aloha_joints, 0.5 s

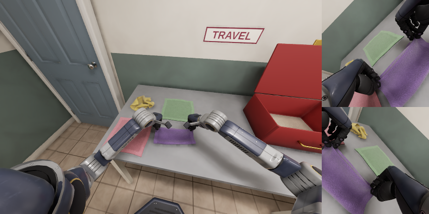R joints 39 64 -85 98 42 -66 37, 534 -80 871, 3 1 -100, 92 38 3, 0, tips 14 37 125, 22 51 126, 2 52 126, -13 47 122, -28 49 109. L joints 37 37 -64 108 17 -86 30, 504 114 870, 3 0 -100, -99 15 -3, 0, tips 16 -36 124, 21 -51 126, 3 -50 126, -12 -47 121, -28 -49 110. Torso joints 539. Base. Head 12 43. Camera 116 17 1406, 72 15 -68, 20 -98 0
[0.649, 0.646, -1.125, 1.877, 0.305, -1.501, 0.523, 0.00, 0.016, -0.036, 0.124, 0.021, -0.051, 0.126, 0.003, -0.050, 0.126, -0.012, -0.047, 0.121, -0.028, -0.049, 0.110, 0.684, 1.121, -1.491, 1.714, 0.738, -1.146, 0.649, 0.00, 0.014, 0.037, 0.125, 0.022, 0.051, 0.126, 0.002, 0.052, 0.126, -0.013, 0.047, 0.122, -0.028, 0.049, 0.109, 0.539, 0.000, 0.000, 0.000, 0.202, 0.744]

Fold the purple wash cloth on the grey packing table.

[0.672, 0.631, -1.150, 2.027, 0.297, -1.629, 0.564, 0.00, 0.020, -0.071, 0.107, 0.019, -0.029, 0.115, 0.005, -0.039, 0.120, -0.012, -0.047, 0.122, -0.028, -0.049, 0.110, 0.753, 1.128, -1.493, 1.880, 0.736, -1.240, 0.705, 0.00, 0.019, 0.074, 0.106, 0.019, 0.029, 0.116, 0.005, 0.041, 0.120, -0.013, 0.047, 0.122, -0.028, 0.050, 0.109, 0.539, 0.000, 0.000, 0.000, 0.202, 0.744]
